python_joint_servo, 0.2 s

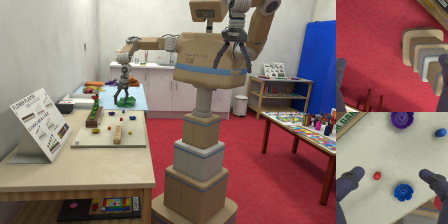R joints 91 76 -118 113 -69 -21 -64, 270 -507 138, 4 -20 -98, -99 -17 0, 77, tips 0 -47 146, 0 47 147. L joints 145 26 -145 75 -84 51 -152, 416 379 475, 0 0 -100, 0 -100 0, 126, tips 0 75 146, 0 -74 147. Torso joints 588. Base. Camera 1336 860 562, -73 -63 -27, -67 74 5
right.servo_j([1.586, 1.324, -2.060, 1.972, -1.212, -0.368, -1.112])
right.gripper.move(0.077)
right.move_thumb(0.000, -0.047, 0.146)
right.move_index(0.000, 0.047, 0.147)
left.servo_j([2.528, 0.452, -2.527, 1.306, -1.461, 0.891, -2.658])
left.gripper.move(0.126)
left.move_thumb(0.000, 0.075, 0.146)
left.move_index(0.000, -0.074, 0.147)
torso.move(0.588)
base.move(0.000, 0.000, 0.000)

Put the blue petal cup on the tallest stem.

right.servo_j([1.455, 1.252, -2.106, 2.070, -1.104, -0.504, -0.993])
right.gripper.move(0.078)
left.servo_j([2.528, 0.451, -2.528, 1.305, -1.461, 0.892, -2.659])
